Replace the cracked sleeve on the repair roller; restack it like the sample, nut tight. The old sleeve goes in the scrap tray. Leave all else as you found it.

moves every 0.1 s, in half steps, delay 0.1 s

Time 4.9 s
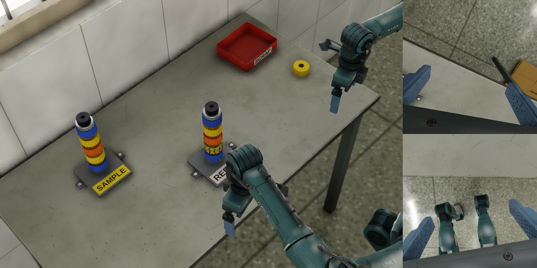C552 R584789506500600500552500585110e646745548 L511788416500600500447500415110e552746353

hold
L499500503
L496496506503500503500
L490488517510502509500
L484478529515504515500
L478466540520506520500
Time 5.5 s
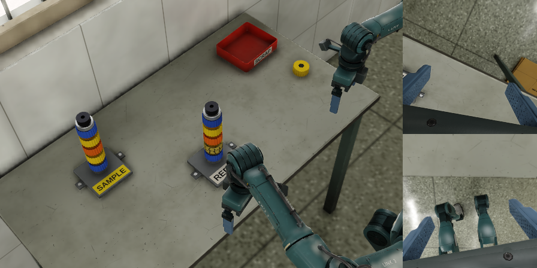C552 R584789506500600500552500585110e646745548 L510787419496600505446502416110e552746353

L474454551527506525500
L471438559533508529500
L470418566540510535500
L471398572545510542500
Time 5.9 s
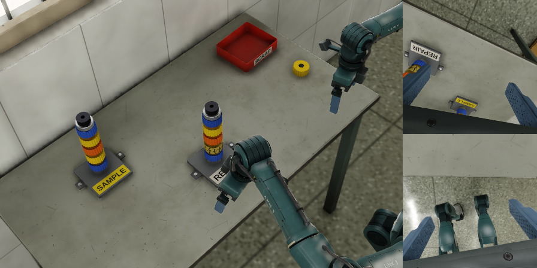C552 R584789506500600500552500585110e646745548 L504775430477594527440509420110e553746352

L476380574548512544500
L481374565547514547500
L478390554540514552500
L474426540529516557500
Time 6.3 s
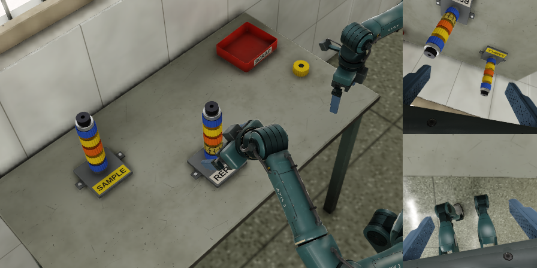C552 R584789506500600500552500585110e646745548 L499749445453566559430512430110e554746351

L474458531518518560500e504518479
L482470530513520564500e507514477
L501472532511524565500e507516477
L523476538509528566500e506520478
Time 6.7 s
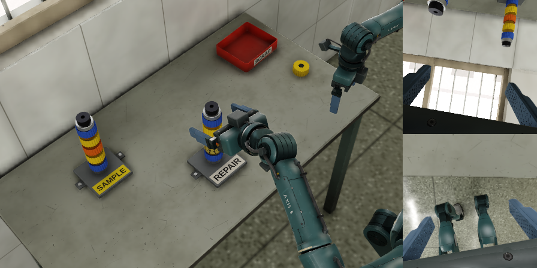C552 R584789506500600500552500585110e646745548 L494739452440531573421485441110e555750346

L546480539508534567500e505520481
L561482539504538573500e503520481
L563480538496538589500
L556482537485532609500
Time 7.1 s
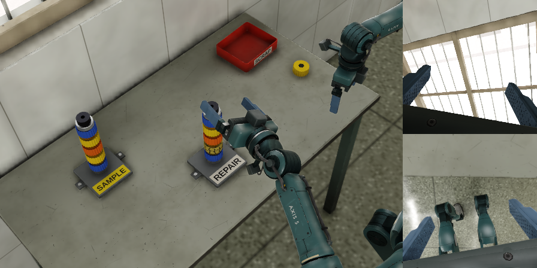C552 R584788506500600500552500585110e646745548 L504734460453498588428444460110e555754343

L550490535480524618500
L553504531481522620500
L556520528482522617500
L558536522482524613500
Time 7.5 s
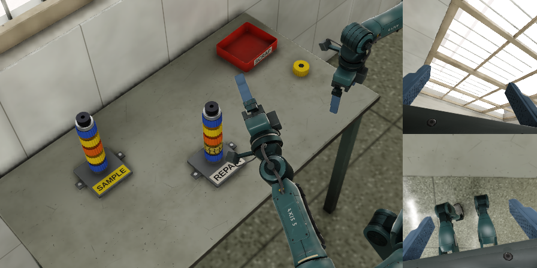C552 R584789506500600500552500585110e646745548 L514733467476482596485404479110e552757345

L558550518486526607500
L557562514488526602500
L552570508488526593500
L548574501490528585500
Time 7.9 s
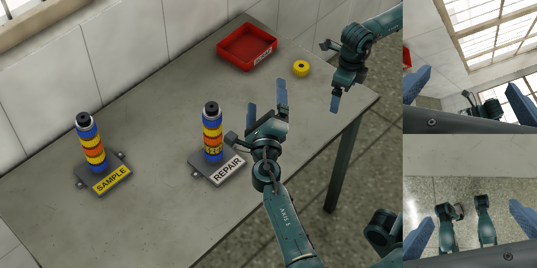C552 R584789506500600500552500585110e646745548 L528745472511490599566426485110e549761348

L541576495491528578500
L534574492491528569500
L526568491493526558500
L519562489493524549500
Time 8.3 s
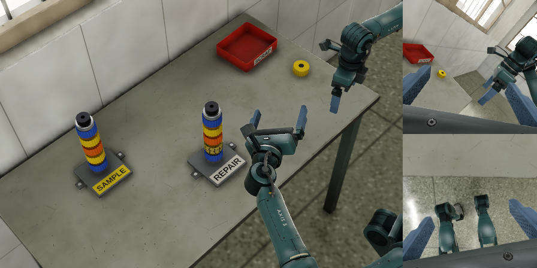C552 R584789506500600500552500585110e646745548 L537762471532509594592471472110e547764349

L515554489495520539500
L513544490496516530500
L509532490497512523500
L504520494498508514500
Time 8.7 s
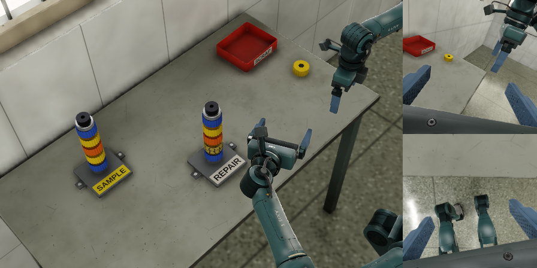C552 R584789506500600500552500585110e646745548 L540773469540523589592496460110e547765350

L501510497498504505500
hold
hold
L500500500500500500500
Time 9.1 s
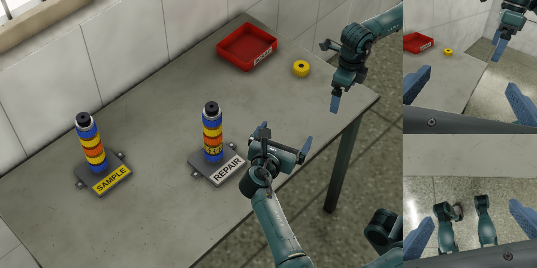C552 R584789506500600500552500585110e646745548 L540775468541526587590500457110e546765350

hold
B501501500
B506505498
B512511496
B518517494
B524523493
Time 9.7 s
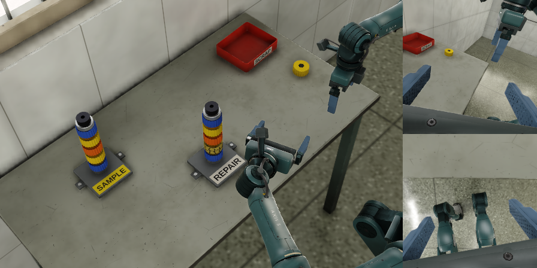C552 R580789506499600500553500585110e641745547 L536775468542526587590500457110e539765350

B529527492
L498500501 B533530491
B536532489
B537534489
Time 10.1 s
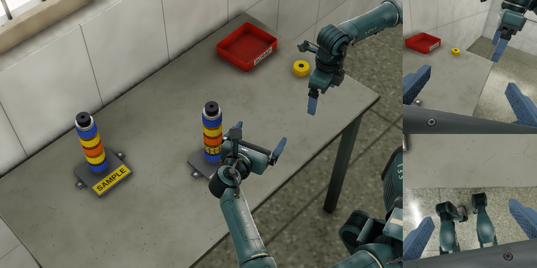C552 R564789504500600500555500583110e626745544 L519775468544526586589500454110e519765350

B538535488
B537534489
B536533489
L500500500 B534531490
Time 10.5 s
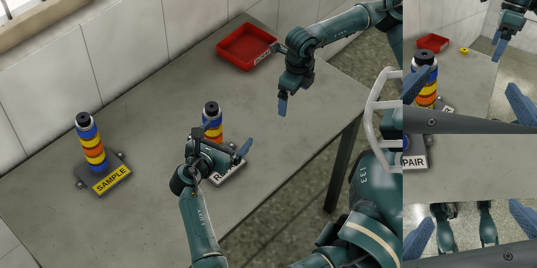C552 R545789503500600500558500581110e607745541 L499775469547526584587500451110e494765351

B530528491
B525524492
B520519494
B515514496
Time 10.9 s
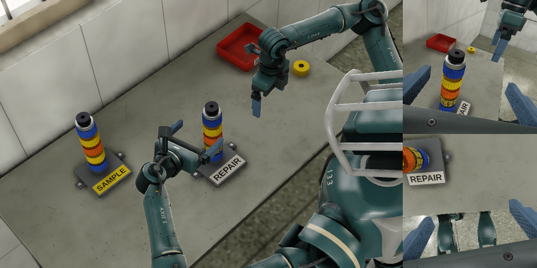C552 R530789503500600500560500580110e595745539 L483775470550526583586500449110e476765352

B509508497
hold
hold
hold
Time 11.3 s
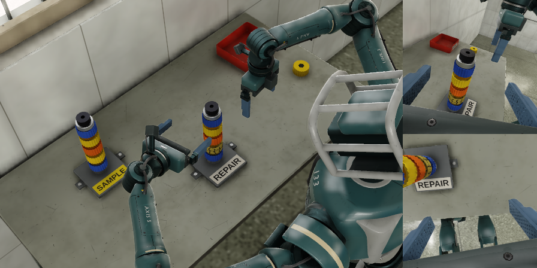C552 R526789503500600500561500579110e592745538 L479775470550526583586500448110e473765352

hold
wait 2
E496501
E476503
E447506
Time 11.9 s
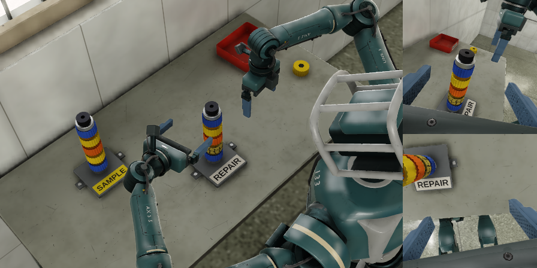C552 R526789503500600500561500579110e592745539 L479775470550526583586500448110e473765352

E422509
E414510
E430508
hold
